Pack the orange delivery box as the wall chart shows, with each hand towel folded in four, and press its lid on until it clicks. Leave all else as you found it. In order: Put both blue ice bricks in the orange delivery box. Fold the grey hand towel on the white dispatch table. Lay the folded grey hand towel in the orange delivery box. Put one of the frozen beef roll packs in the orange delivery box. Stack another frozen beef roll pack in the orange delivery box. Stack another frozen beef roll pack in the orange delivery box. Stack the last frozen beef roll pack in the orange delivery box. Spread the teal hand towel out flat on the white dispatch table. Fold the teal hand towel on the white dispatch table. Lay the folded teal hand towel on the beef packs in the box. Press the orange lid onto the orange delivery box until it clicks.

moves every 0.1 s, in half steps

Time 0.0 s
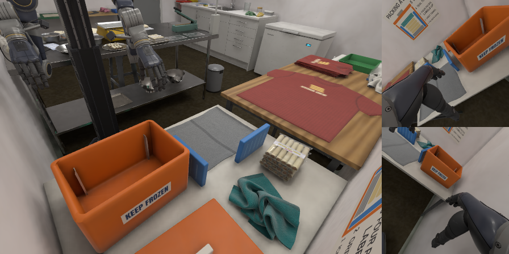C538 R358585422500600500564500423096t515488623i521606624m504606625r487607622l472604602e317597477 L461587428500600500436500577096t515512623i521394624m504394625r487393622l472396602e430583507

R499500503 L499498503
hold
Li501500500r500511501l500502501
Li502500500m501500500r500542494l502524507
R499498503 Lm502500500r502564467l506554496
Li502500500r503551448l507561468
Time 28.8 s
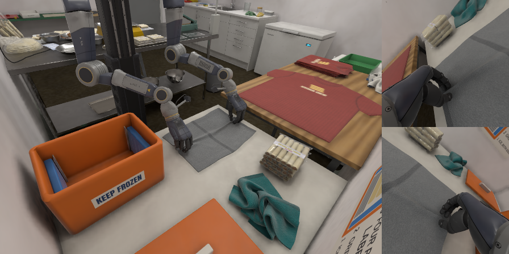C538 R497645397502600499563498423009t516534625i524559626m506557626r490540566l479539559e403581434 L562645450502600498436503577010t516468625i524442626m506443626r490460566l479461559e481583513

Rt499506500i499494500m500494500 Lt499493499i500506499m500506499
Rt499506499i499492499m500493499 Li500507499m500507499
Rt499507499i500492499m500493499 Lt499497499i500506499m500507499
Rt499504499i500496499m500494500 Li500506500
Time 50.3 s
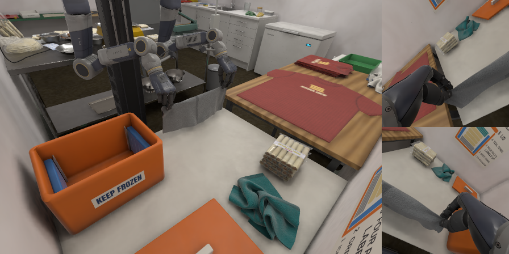C538 R480606416502600499564498423002t512533626i520549625m506550627r490543556l478542550e391583454 L545606470502600498436502577000t518464625i527451625m506452625r490457556l478458551e465582525

R501506494 L504504495
R508514487 L510512486
R520522472501500502500 L520522475501500502500
R530528461504500502500 L531528463502500503500
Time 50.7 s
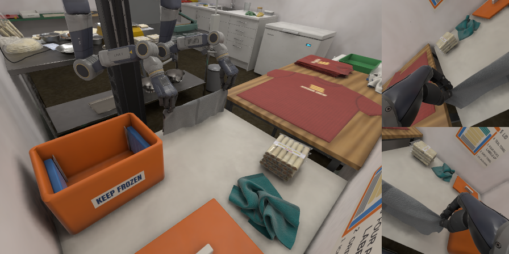C538 R483609413501600499564499423002t512533626i520549625m506550627r490543556l478542550e393583451 L548609467501600499436502577000t518464625i527451625m506452625r490457556l478458551e468582523

R539530451505500504500 L540530452505500504500
R545530444506500506500e543494419 L545530444508500505500
R547534441509500506500 L546532442509500506500
R543540441510500508500 L545536444510500508500
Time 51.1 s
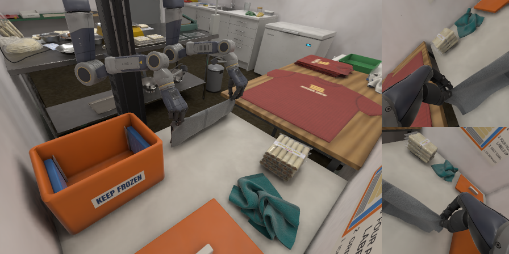C538 R493616402497600504564505423002t512532626i520549625m506550627r490543556l478542550e402582435 L558616455496600504436495577000t518464625i527451625m506452625r490457556l478458551e481583514

R542546447512500507500 L541544449510500508500
R539550451512500507500 L537550454510500508500
R534554457511500510500 L535554458510500508500
R531556463511500510500 L531556463510500508500
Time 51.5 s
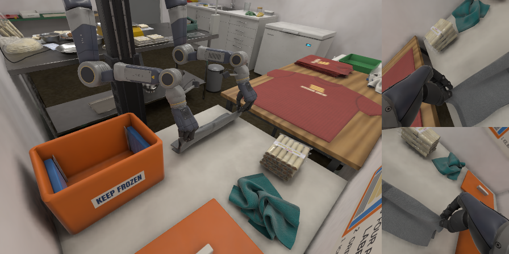C538 R501627391490599513563516424002t512532626i520548625m506550626r490543556l478542550e413576422 L566628445489599512437484576000t517464625i527451625m506452625r490457556l478458551e494580503

R527556468510500508500 L527556468509500506500
R522554471509500506500 L522552471509500506500
R516548477508500505500 L516546477508500505500
R512538482507500503500 L512536485507500503500
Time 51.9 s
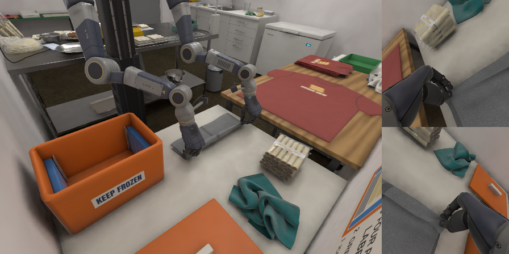C538 R507639385484597520562525425002t512532626i520548625m506550626r490543556l478542550e423570416 L572640439484597519438475575000t517464625i527451625m506452625r490457556l478458551e504575495

R507526488504500502500 L506524491
R504516495 L504514495500500500500
hold
L498500501
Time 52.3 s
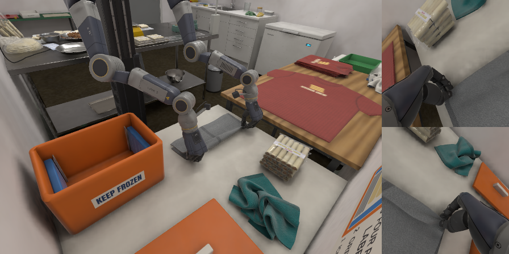C538 R508643383483596521561527426002t512532626i519548625m506550626r490543556l478542550e427568415 L573643437483596521439473574000t518464625i527451625m506452625r490457556l478458551e507572493

R496500501
hold
Lt501469486i493512495m498514492
Rt505526490i501494497m500494495r500499502l500499501 L498498501t500480492i495504498m500504496r500501502l500501501
R498496501t503503497i504515502m501514500r500499504l501499503 L498496501t498502498i498489500m500487499r500502505l501502505
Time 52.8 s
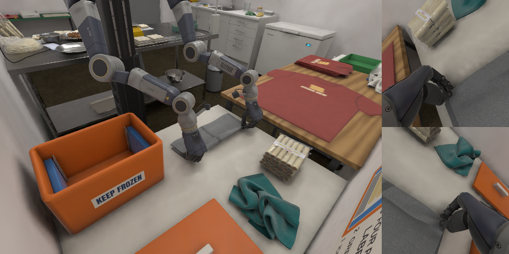C538 R508644383483596521561527426002t512532626i520549625m506550626r490543556l478542551e427568415 L573644437483596521439473574000t518464625i526450625m507452625r490457556l478458551e507573493

R498494501t503486499i504525501m501523501r500497507l501498507 L498492501t497518500i500475501m500474501r500504507l501502506
R497490499t502481499i502523500m500526499r500498508l501499505 L498490501t497523500i499476499m499476500r500502507l501502507
R496482501i501515499l500499503 L498484501i499482499m499480500r500501505
R494470502499500498500t500493500i500508499m500507499r500500502l500500502 L496476501500502500500t500499500i498502499m500501500r500499503
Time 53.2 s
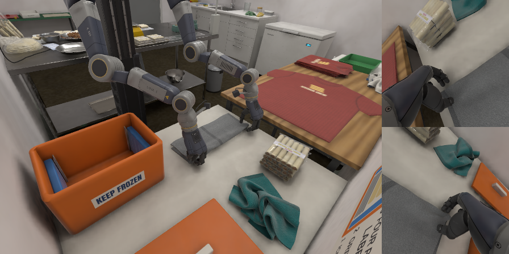C538 R508641383483596521561527426043t515517624i524573626m506576625r490540565l479540557e426568415 L573642437483596521439473574042t515482624i525425625m506426625r490460564l479461558e506573493

R489454502495500496500t500499500r500500501 L491466501500508500500t500501500i499499500m500497500r500500502l500500501
R481438503491500494500t500501500i500502500m500499500r500500501l500500502 L487462499499516498500t500509500i500491500m500491500
R469422504489500490500m500499500 L481460496496522498500t500520500i500479500m500479500
R459412503485500488500 L474464493495528496500t500522500i500480500m500477500
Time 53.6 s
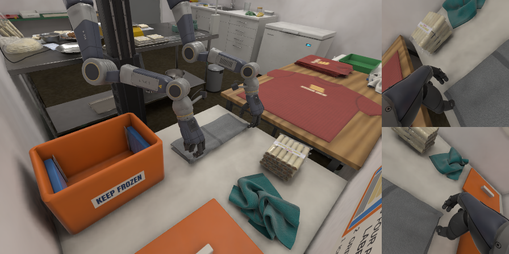C538 R504629383488598516562520424046t515516624i524577625m506577625r490540566l478540559e418573417 L571634436486597521447475581059t515490625i524416625m506416625r490460566l478461559e504574495

R450408504483500485500e438526526 L467472490495534496500t500516500
R446408504480498484500 L465476490494536499500i500492500
R444408503480498484500 L462480489494536499500m500498500
R444410503480500484500 L462480489494536499500
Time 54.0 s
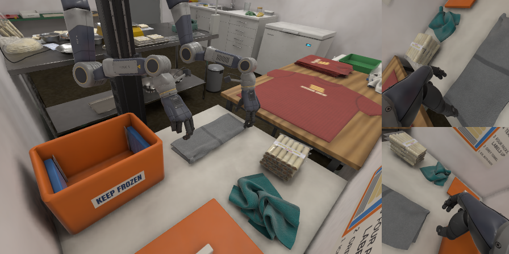C538 R494608383500600501564501423046t515517624i524577625m506577625r490540566l478539559e404579426 L564629434494598520470479593090t515506624i524401625m506401625r490460566l478461559e502576497

R444410503480500484500 L462480489494536499500
R446410504480498484500 L463480491493534500500
R446410504481498486500 L463480491493534500500
R444412503482500488500 L463480491493536500500
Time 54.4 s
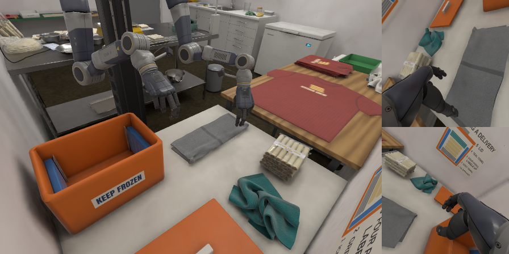C538 R482588383513598487563482425046t515517624i524577625m506577625r490540566l478539559e397582438 L556624431500599516496484599091t515506624i524400625m506400625r490460566l478461559e500577498

R443422501485500488500 L463482491494536502500
R439436502489500490500 L463482491494536502500
R433456500 L463482491494536502500
R431476500497500499500 L463482491494536502500
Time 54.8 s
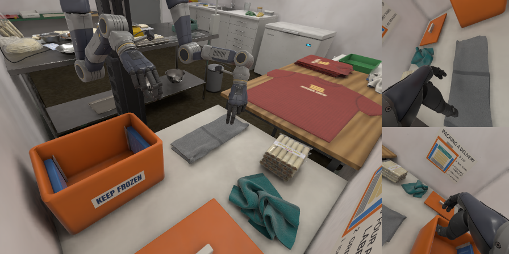C538 R469574383519596478561471427046t515517624i524577625m506577625r490540566l478539559e395583447 L548621429503599511524489597091t515506624i524400625m506400625r490460566l478461559e500577498

R438492500 L465486490494536502500
R448504501 L466492491495536503500
R463506502 L466500491495536503500
R478504503 L465504490493534504500
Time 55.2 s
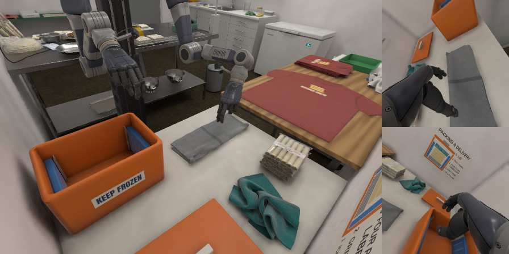C538 R458574383520596478562470427046t515517624i524577625m506577625r490540566l478539559e394582458 L541619426504600505550493587091t515506624i524400625m506400625r490460566l478461559e501576497

L463508491493534504500
R496500501 L463506491495534503500
L466504491498532504500
L471504492498526504500
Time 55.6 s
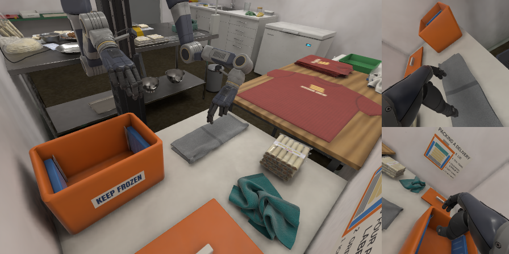C538 R457574382519596478562471427046t515517624i524577625m506577625r490540566l478539559e394582459 L533621424502600501570498571091t515506624i524400625m506400625r490460566l478461559e503575495

L480502494497518502500
L487500499498512501500
L493500500
hold
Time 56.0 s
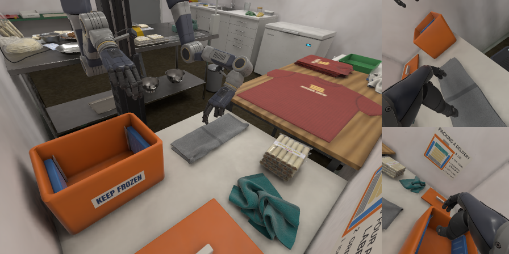C538 R457574382519596478562471427046t515517624i524577625m506577625r490540566l478539559e394582459 L530621423500600500577500564091t515506624i524400625m506400625r490460566l478461559e503574494

hold
hold
R498504501e502506499 L499502503
R498516501e502520499 L499516503e499518496
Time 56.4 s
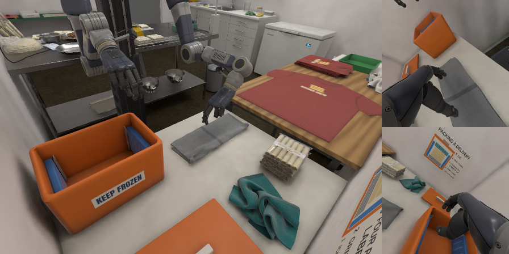C538 R457575382519596478562471427046t515517624i524577625m506577625r490540566l478539559e394583460 L530622423500600500577500564091t515506624i524400625m506400625r490460566l478461559e503574494

R498532501e500534500 L498532501e498532494
R499544503e499540503 L498544501e501538497
R498546501e499540506 L500544500e502540499
R498538501e499540498 L498538501e502540499
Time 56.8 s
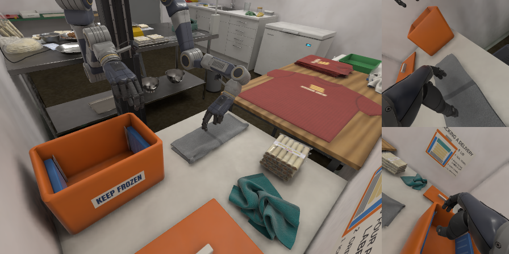C538 R457585382519596478562471427046t515517624i524577625m506577625r490540566l478539559e394590461 L530632422500600500577500564091t515506624i524400625m506400625r490460566l478461559e503582494

R499524503e500536488 L498524501e501534497
Re500518488
hold
hold
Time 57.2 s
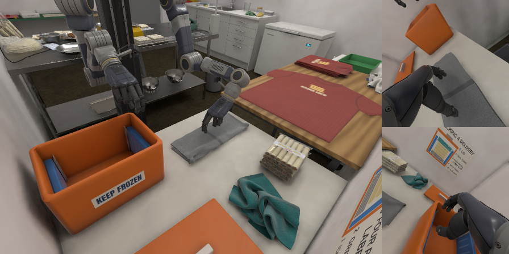C538 R457586383519596478562471427046t515517624i524577625m506577625r490540566l478539559e394595459 L530634422500600500577500564091t515506624i524400625m506400625r490460566l478461559e503587493

hold
R498500501
L498502501
L498508501
L497518499
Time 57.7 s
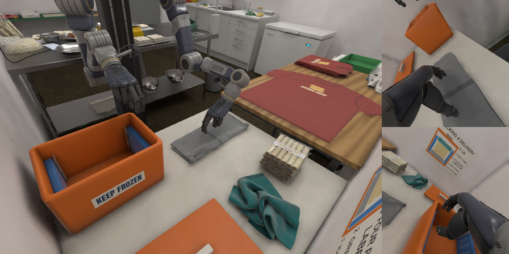C538 R457586382519596478562471427046t515517624i524577625m506577625r490540566l478539559e394595459 L530635422500600500577500564091t515506624i524400625m506400625r490460566l478461559e503587493

L496532498498498501500
L498538497
L497536499
L498528501
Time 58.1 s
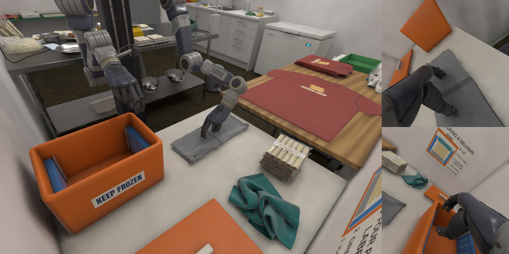C538 R457586382519596478562471427046t515517624i524577625m506577625r490540566l478539559e394595459 L530642422500600499576501565091t515506624i524400625m506400625r490460566l478461559e503587493

L498518501
L498508501
hold
Lt500499500
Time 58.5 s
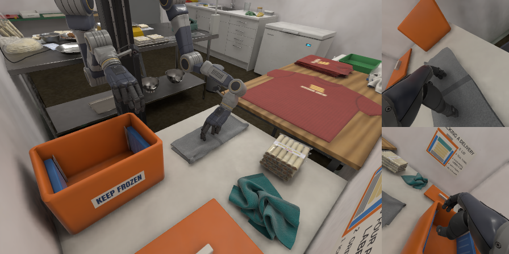C538 R457586383519596478562471427046t515517624i524577625m506577625r490540566l478539559e394595459 L530645422500600499576501565091t515506624i524400625m506401625r490460566l478461559e503586493

Lt500497500i500503500m500503500
Lt500495500i500505500m500505500
Lt500494500m500505500
L499502503t500494500i500505500m500505500
Lt500494500i500505500m500505500
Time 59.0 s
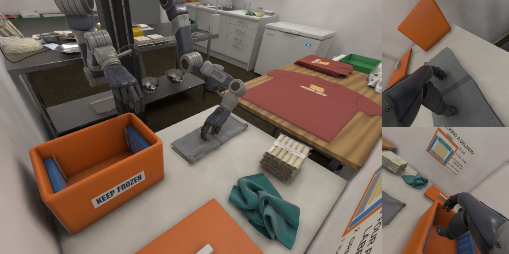C538 R457587382519596478562471427046t515517624i524577625m506577625r490540566l478539559e394595459 L530645421500600499576501565082t515502624i524405625m506405625r490460566l478461559e503586493

Lt500494500i500506500m500505500
Lt500493500i500506500m500505500
Lt500493500i500506500m500505500
Lt500493500i500506500m500505500
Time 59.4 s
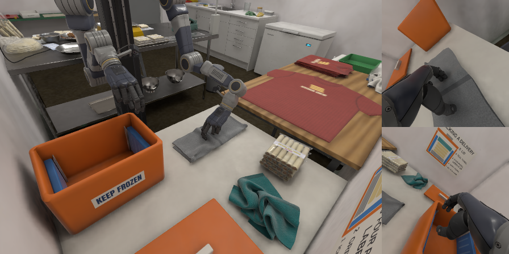C538 R457586382519596478562471427046t515517624i524577625m506577625r490540566l478539559e394595459 L530645421500600499576501565071t515496624i524411625m506410625r490460566l478461559e503586493

Lt500493500i500506500m500505500
Lt500494500i500506500m500505500
Lt500494500i500506500m500505500
Lt500494500i500506500m500505500
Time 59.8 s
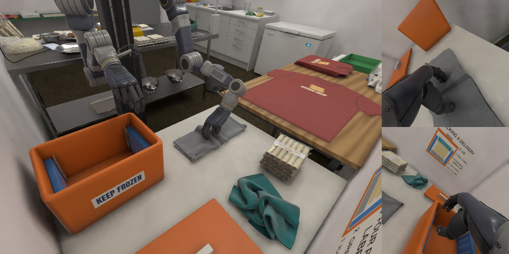C538 R457586382519596478562471427046t515517624i524577625m506577625r490540566l478539559e394595459 L530645421500600499576501565060t515491624i524416625m506416625r490460566l478461559e503586493

Li500506500m500505500
Lt500495500i500505500m500504500
Li500505500m500504500
Lt500496500i500505500m500504500
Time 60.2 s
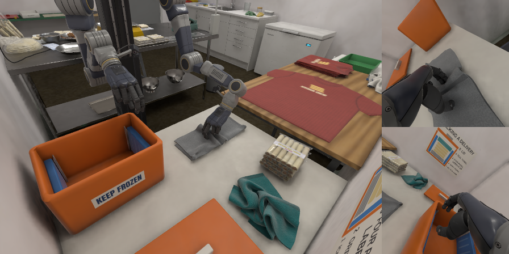C538 R457586382519596478562471427046t515517624i524577625m506577625r490540566l478539559e394595459 L530645421500600499576501565050t515486624i524422625m506421625r490460566l478461559e503586493

Lt500495500i500505500m500504500
Li500505500m500504500
Lt501496500i500505500m500504500
Lt501496500i500505500
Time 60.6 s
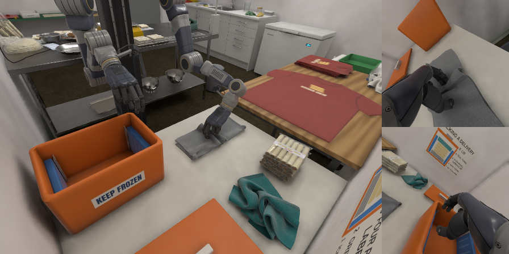C538 R457586382519596478562471427046t515517624i524577625m506577625r490540566l478539559e394595459 L530645421500600499576501565043t515483624i524426625m506425625r490460566l478461559e503586493

Li499505500m500504501
Lt500496500i499505500m500504501
Lt500496500i500505500
Lt500495500i500505500m500505500
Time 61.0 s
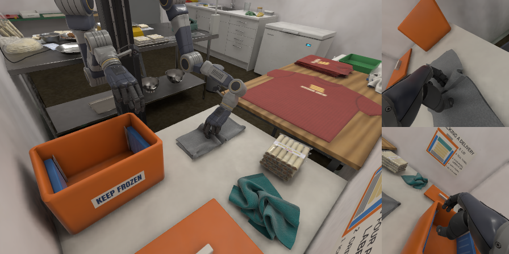C538 R457586382519596478562471427046t515517624i524577625m506577625r490540566l478539559e394595459 L530644421500600499576501565036t515481624i524431626m506429625r490460566l478461559e503586493

Li500505500m500505500
Lt500495500i500506500m500505500
Lt500495500i500506500m500505500
Lt500494500i500507500m500505500
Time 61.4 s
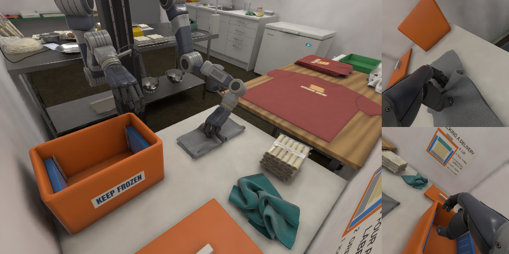C538 R457586382519596478562471427046t515517624i524577625m506577625r490540566l478539559e394595459 L530644421500600499576501565029t515479625i524436626m506434626r490460566l478461559e503586493

Lt500494500i500507500m500506500
Lt500493499i500508499m500506499
Lt500497500i499509499m500506500
Li499509499m500506499
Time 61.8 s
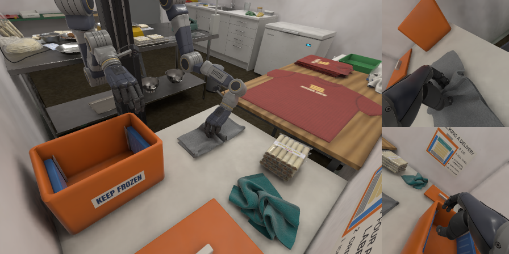C538 R457586382519596478562471427046t515517624i524577625m506577625r490540566l478539559e394595459 L530644421500600499576501565023t514478625i525442626m506438626r490460566l478461559e503586493

Li499503499m500506499
Lm500507499
Lt501496499
Lt502485497i499508498m499505498r500500499
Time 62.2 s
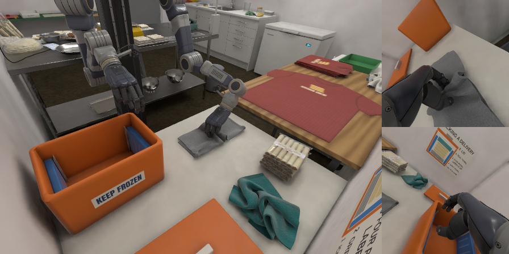C538 R457586382519596478562471427046t515517624i524577625m506577625r490540566l478539559e394595459 L529644421500600499576501565022t514479625i524443626m507442626r490460566l478461559e503586493

Lt503473493i497514496m499509495r500500497l501499498
Lt504464488i496518493m499514492
Lt503466488i496517493r500500497l501500497
Lr500500497l500500498
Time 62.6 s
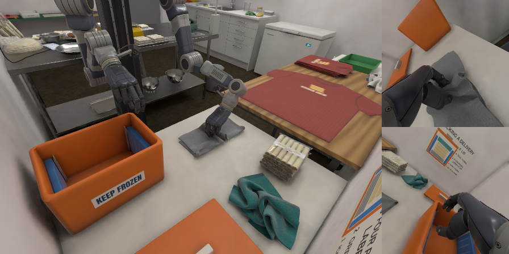C538 R457586382519596478562471427046t515517624i524577625m506577625r490540566l478539559e394595459 L530645421500600499576501565011t515472624i524447626m507445624r490460563l479460557e503586493

Lm498512494r500500497l500500498
Lt503468488i494516493m498513494r500500497l500500498
Lr500500497l501499498
L498498504i493516493m498514493l500499498
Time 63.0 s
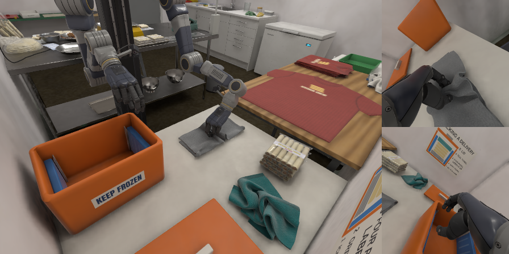C538 R457586382519596478562471427046t515517624i524577625m506577625r490540566l478539559e394595459 L530644421500600499576501565010t515472624i526449626m508445625r490460560l479460554e503586493

L498488504t503467487i493517493r500499498l500499498
L498472504t503466487m496514493r500499498l500500498
L498452501l500499498
L498432501501496502500t503465486i493517492m496515493r500499499
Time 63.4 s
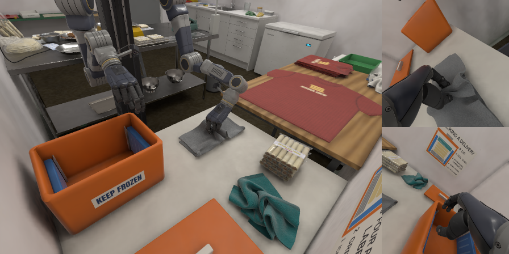C538 R457587382519596478562471427046t515517624i524577625m506577625r490540566l478539559e394595459 L530639422500600499576501565010t514473625i525450626m506446625r490459557l479459552e503587493

L498414501499492503500
L496404501498486501500r499499499
L490400499497480502500t504464487r499499499
L487398499496474505500r499499499
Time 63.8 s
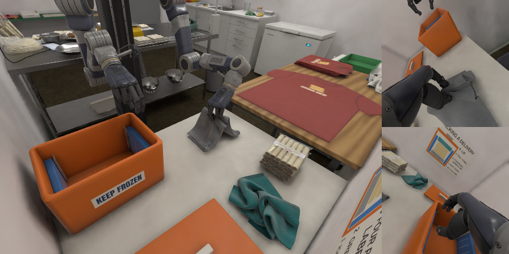C538 R457586382519596478562471427046t515517624i524577625m506577625r490540566l478539559e394595459 L529618421499600498569502573009t514473625i524450626m509447625r490458556l478458551e502587494

L487396499496470505500r500498499
L486396497496470505500t505464486i494518492
L486398497496470505500m496515492r500499500
L489398498495470503500t506464486m496516492
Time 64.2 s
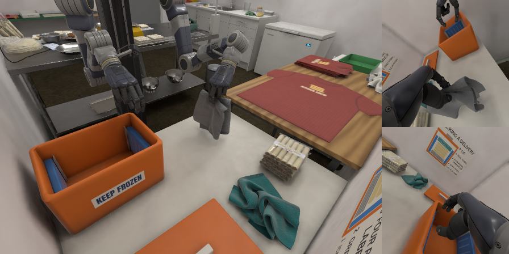C538 R457586383519596478562471427046t515517624i524577625m506577625r490540566l478539559e394595459 L526596420497600494550507586008t512472625i525451625m508446626r490457556l478458551e501587492

L489396498493470504500t507463486
L489396498493468504500t508463486i493515493
L488398500495468503500
L488408500494472502500
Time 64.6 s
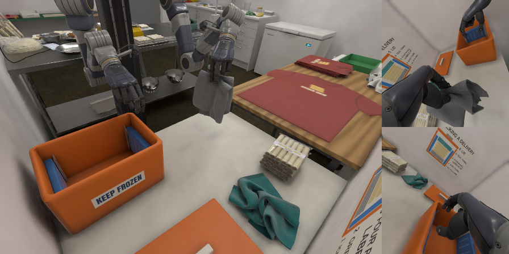C538 R457586382519596478562471427046t515517624i524577625m506577625r490540566l478539559e394595459 L524573420496599488528512595007t508472625i525453625m504447626r490457556l478458551e504583486

L490420499494476502500m501517491
L493440500497482502500
L496462501498488501500
L496480501
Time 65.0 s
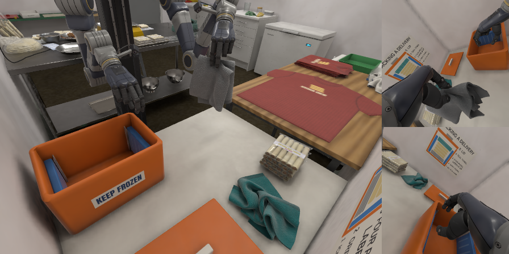C538 R457586382519596478562471427046t515517624i524577625m506577625r490540566l478539559e394595459 L522560419497599485514515598007t507472625i525453625m505446626r490457556l478458551e507579481

L498492501
hold
hold
hold
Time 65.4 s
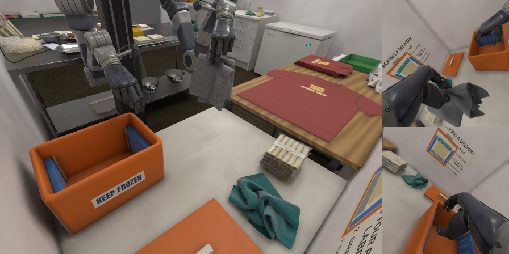C538 R457586382519596478562471427046t515517624i524577625m506577625r490540566l478539559e394595459 L522559419498599485514515598007t507472625i525453625m505446626r490457556l478458551e507578480

hold
hold
L499500503
hold
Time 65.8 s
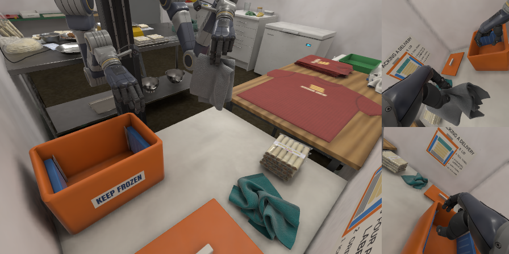C538 R457586382519596478562471427046t515517624i524577625m506577625r490540566l478539559e394595459 L522559419497599485514515598007t507472625i525453625m505446626r490457556l478458551e507578480

hold
hold
hold
hold
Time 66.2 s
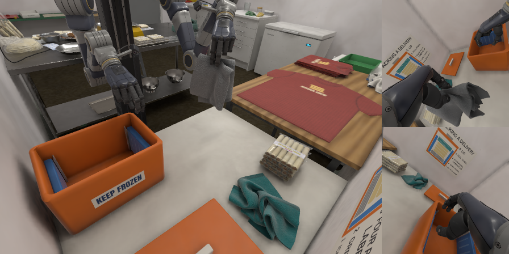C538 R457586382519596478562471427046t515517624i524577625m506577625r490540566l478539559e394595459 L523559419497599485514515598007t507472625i525453625m505446626r490457556l478458551e507578480

hold
hold
B500500496
B501501486
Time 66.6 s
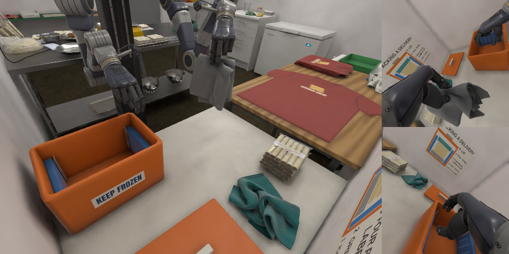C538 R457586382519596478561471427046t515517624i524577625m506577625r490540566l478539559e394595459 L522559419497599485514515598007t507472625i525453625m505446626r490457556l478458551e507578480

B503502474
B504503462
B505504451
B506505442
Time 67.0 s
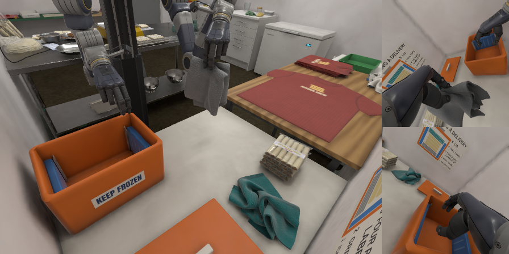C538 R445587379517596476553471420046t515517624i524577625m506577625r490540566l478539559e392595463 L515559408496599485525515596007t508472625i525453625m505446626r490457556l478458551e506578471

L498498504 B506505435
B506505430
B507505426
B508505425
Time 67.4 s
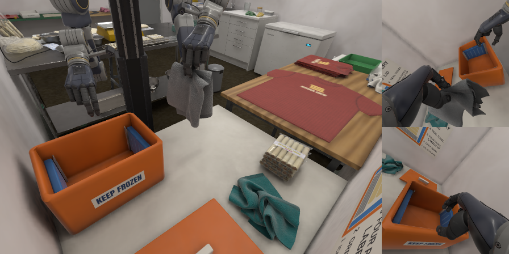C538 R423586377511596473535471411046t515517624i524577625m506577625r490540566l478539559e389595469 L497559390493599486545515588007t510472625i525453625m505447626r490457556l478458551e502578453

B508506426
B507506429
B506505434
B505504441
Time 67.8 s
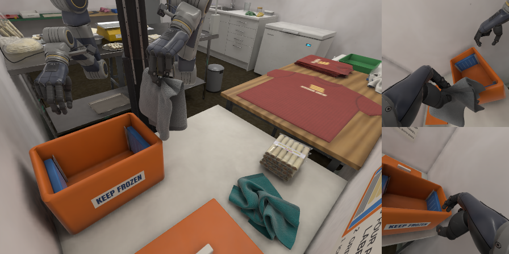C538 R401587378505596471515471405046t515517624i524577625m506577625r490540566l478539559e387595477 L476559376490599489563515576008t512472625i525452625m505447626r490457556l478458551e494578436

B505503450
B504503460
B503502471
B501501483
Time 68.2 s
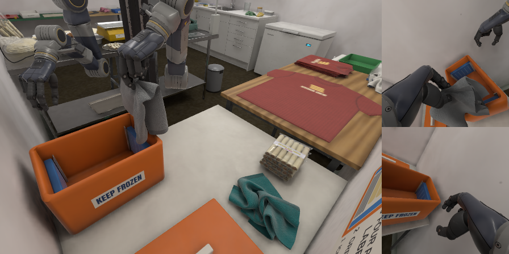C538 R387587382501596471502471404046t515517624i524577625m506577625r490540566l478539559e387595482 L461559370489599490572515568008t513472625i525452625m505448626r490457556l478458551e488578427

hold
hold
hold
hold
